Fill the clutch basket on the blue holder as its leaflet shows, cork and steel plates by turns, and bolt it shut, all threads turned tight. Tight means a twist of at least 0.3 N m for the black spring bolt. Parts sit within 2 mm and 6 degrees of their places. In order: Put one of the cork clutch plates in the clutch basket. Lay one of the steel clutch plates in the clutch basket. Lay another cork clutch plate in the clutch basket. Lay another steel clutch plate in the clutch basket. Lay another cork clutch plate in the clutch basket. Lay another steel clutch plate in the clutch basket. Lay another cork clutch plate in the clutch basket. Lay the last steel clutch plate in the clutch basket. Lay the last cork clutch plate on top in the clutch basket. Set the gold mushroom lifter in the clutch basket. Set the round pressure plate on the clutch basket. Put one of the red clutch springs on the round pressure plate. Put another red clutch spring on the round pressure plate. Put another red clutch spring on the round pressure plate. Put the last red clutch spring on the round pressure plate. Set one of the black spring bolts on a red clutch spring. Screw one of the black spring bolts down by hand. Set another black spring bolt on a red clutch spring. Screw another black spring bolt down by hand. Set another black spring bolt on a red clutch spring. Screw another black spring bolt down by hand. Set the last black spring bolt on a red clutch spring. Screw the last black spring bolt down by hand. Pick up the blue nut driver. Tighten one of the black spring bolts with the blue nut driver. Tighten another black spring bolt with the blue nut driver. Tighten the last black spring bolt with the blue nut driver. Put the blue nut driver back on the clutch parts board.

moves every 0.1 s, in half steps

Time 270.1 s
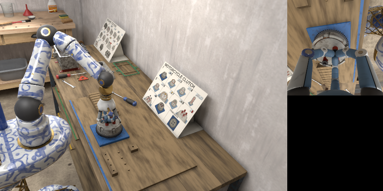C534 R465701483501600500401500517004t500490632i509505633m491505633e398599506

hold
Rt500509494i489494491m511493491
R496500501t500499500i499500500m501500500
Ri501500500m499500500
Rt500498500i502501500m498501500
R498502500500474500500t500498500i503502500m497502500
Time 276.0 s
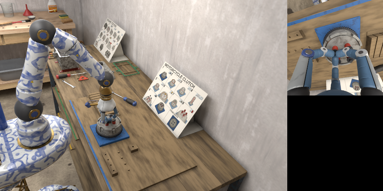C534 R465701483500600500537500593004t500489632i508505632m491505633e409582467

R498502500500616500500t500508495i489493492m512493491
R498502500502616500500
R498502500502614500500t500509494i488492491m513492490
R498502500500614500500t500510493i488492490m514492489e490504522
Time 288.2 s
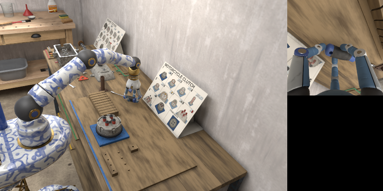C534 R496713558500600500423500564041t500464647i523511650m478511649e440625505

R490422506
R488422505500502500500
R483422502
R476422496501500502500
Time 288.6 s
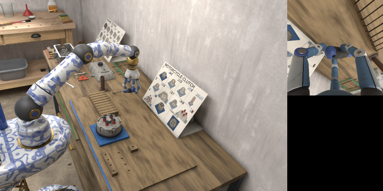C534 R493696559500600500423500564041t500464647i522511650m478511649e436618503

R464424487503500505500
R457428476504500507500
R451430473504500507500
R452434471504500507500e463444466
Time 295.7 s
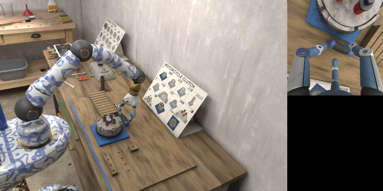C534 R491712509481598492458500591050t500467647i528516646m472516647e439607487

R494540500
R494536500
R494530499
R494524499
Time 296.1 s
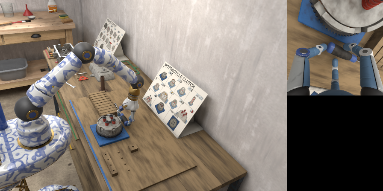C534 R489720509481598491458500591050t500467647i528516646m472516647e441610489

R496514499
hold
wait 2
Ri495497502m504497502
hold
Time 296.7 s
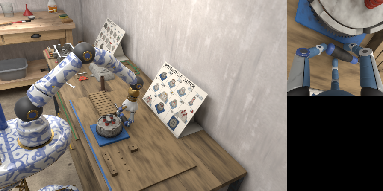C534 R489721509481598491459500591049t500467647i528516647m472516647e441610489

Rm505497502
Ri495497501m506497500
Ri495498501m507496499
Ri495498501m508496499
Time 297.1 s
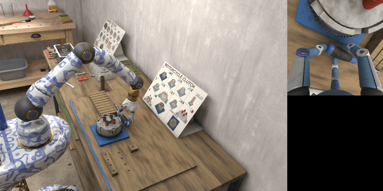C534 R489721509481598492459500591043t500467647i526515649m478512648e441610489

Ri493497500m507496499
Rm507496499
Rm508495498
Rm509495496
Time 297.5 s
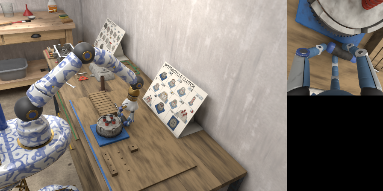C534 R489721510480598492459500591039t500466647i526514650m484509648e442610489

Ri495498499m510494495
Rm511495495
R502502499m511495495
R504488499i494498499
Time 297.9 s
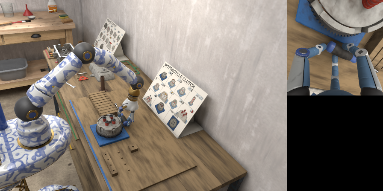C534 R489720510481598492459500591038t500466647i527514651m486508647e442610489

R506468501501500496500
R502442507505500489500m501500499
R499428510506500485500i494499499m501500499
R499422512506500483500m502501499
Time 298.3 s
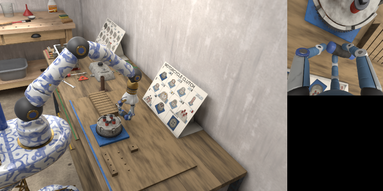C534 R490708511489599494459500591037t500466647i525514651m485508647e436603486

R502422515508500484500i496497499m503500498
R503422521510500486500m505500498
R506422526509500490500i496498499m506499497
R511426538508500494500m503499500
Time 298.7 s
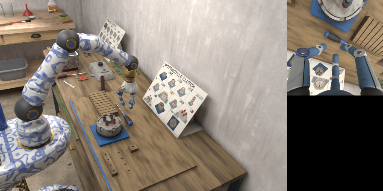C534 R491692516498600501459499591031t500467647i522512650m490508645e428595482

R515430547507502498500i498500500m499500501
R517434554508500502500m497500502
R518436556507500504500m497500501
R517448548507500504500
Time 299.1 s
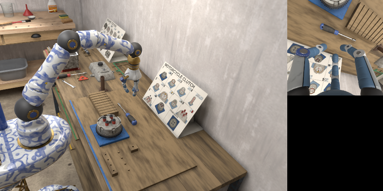C534 R495678528497600506459494591032t500467647i521512650m488507646e428596483

R511460536
R507478520504500501500
hold
hold
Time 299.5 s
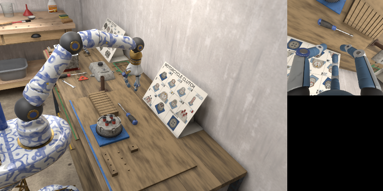C534 R496674531497600508459491591032t500467647i520512650m487508647e430597484

hold
hold
R501500496t500503500i500500499m497502500
R504498476498498500500i505503497m487507500
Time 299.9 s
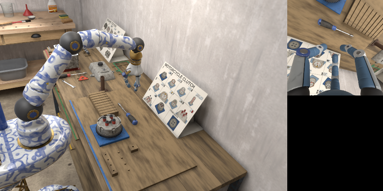C534 R496674531497600508459491591032t500468647i520512649m486508647e430597484

R506500454496496499500t500497500i510506497m483510500e491488487
R510504430496494499500i510506498m485509500e489482479
R512516421495492497500
R511544435495490497500
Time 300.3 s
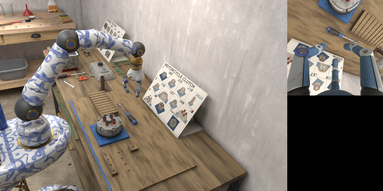C534 R498676516498600505454495589054t500464647i530517647m470518647e428594480

R506572460494490499500i502501500
R504588483494492499500
R501594494497494497500
R500594500497494497500
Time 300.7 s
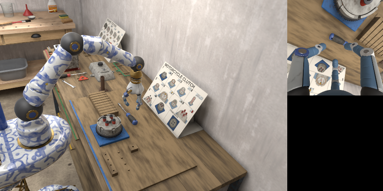C534 R499695513499600502449498586056t500464647i531518647m469518647e432597481

R500592502
R500578502498496500500
R500558500499496498500
R500530500499498498500
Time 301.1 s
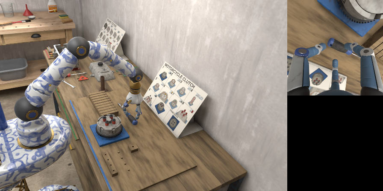C534 R499710513500600500447500585056t500464647i531518647m469518647e437602484

hold
R500500500
hold
R500502500
R500516500
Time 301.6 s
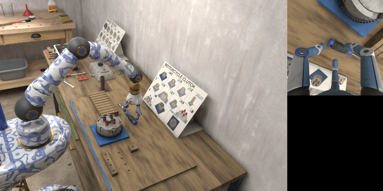C534 R499711513500600500447500585056t500464647i531518647m469518647e437603485

R502532500
R502540500500502500500
R502538499
R500534498
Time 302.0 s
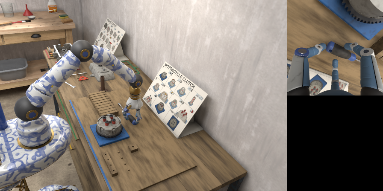C534 R500719513500600500448500585056t500464647i531518647m469518647e440607486

R500526500e506514510
R500514500e502508509
R500504500
hold
hold
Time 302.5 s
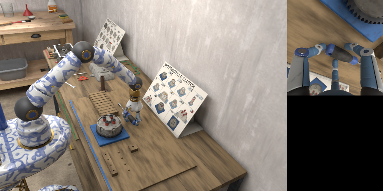C534 R500722513500600500448500585056t500464647i531518647m469518647e441608488

Ri493496500m506496500
Ri496497502m504497502
Ri496497502m504497502
Ri495497501m505497501
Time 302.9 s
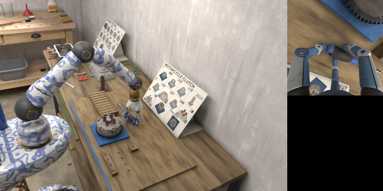C534 R500722513500600500448500585049t500464647i527515649m473515648e441608488

Ri493496500m506497500
Ri493496499m507496500
Ri493496499m507496500
Ri492496498m507496499
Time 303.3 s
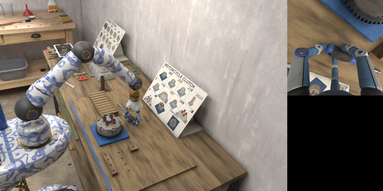C534 R499722513500600500448500585042t500464647i523512649m477512649e441608488

Rm509497498
Ri492498498
hold
hold
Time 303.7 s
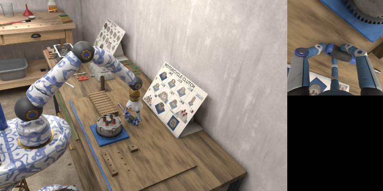C534 R500722513500600500448500585041t500464647i523511649m478511649e441608488

R500484500
R500466502
R497446503
R494436507
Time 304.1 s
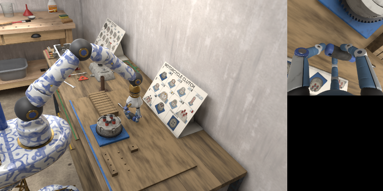C534 R499714513500600500448500585041t500464647i523511649m478511649e439605486

R494428509
R496428509
R496426509
R493426511501500502500
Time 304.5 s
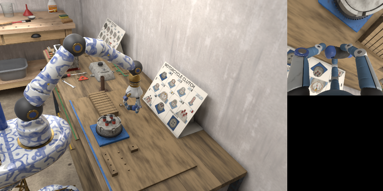C534 R498699515500600500448500585041t500464647i523511649m478511649e433599484

R490424514503500503500
R490424516505500503500
R489424518507500506500
R489424518509500506500
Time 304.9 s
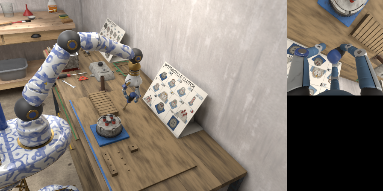C534 R496682519498600504448495585041t500464647i523511649m478511649e429595481

R490434514507500504500
R491452510505500503500
R496474507
hold
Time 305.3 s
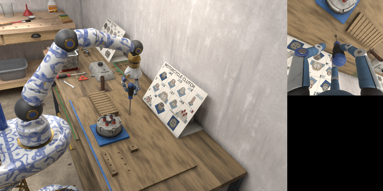C534 R494674521496600507448492585041t500464647i522511649m478511649e427593479

hold
R498500500
Rt500510500
Rt500506502
